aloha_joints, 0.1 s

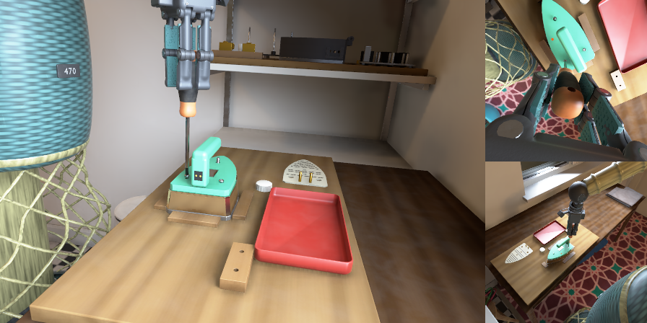R joints 144 36 46 128 -58 -63 15, 546 -115 239, 0 0 -100, 80 -61 0, 31. Torso joints 548. Camera 798 -593 280, -29 90 -31, 94 32 5
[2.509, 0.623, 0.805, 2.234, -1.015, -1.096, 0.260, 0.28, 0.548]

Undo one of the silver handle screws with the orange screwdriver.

[2.436, 0.671, 0.881, 2.230, -1.059, -1.154, -0.188, 0.23, 0.548]
